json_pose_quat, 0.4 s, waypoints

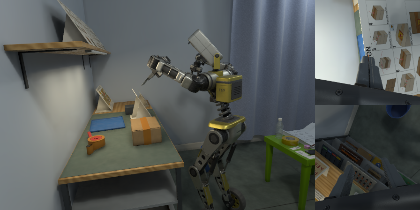R 503 -325 318, 37 -7 -93, -92 -18 -35, 54. L 553 200 369, 67 37 -64, -56 -32 -76, 0. Base. Camera -814 1286 556, 74 -63 -23, -66 -75 -6
{"right": {"position": [0.503, -0.325, 0.318], "rotation": [0.092, -0.751, 0.633, -0.167], "gripper": 0.054}, "left": {"position": [0.553, 0.200, 0.369], "rotation": [0.364, -0.783, 0.458, -0.213], "gripper": 0.000}, "base": [0.000, 0.000, 0.000]}

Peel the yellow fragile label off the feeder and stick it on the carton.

{"right": {"position": [0.502, -0.325, 0.318], "rotation": [0.092, -0.751, 0.632, -0.167]}, "left": {"position": [0.552, 0.201, 0.369], "rotation": [0.367, -0.784, 0.453, -0.213]}, "base": [0.017, 0.001, 0.255]}
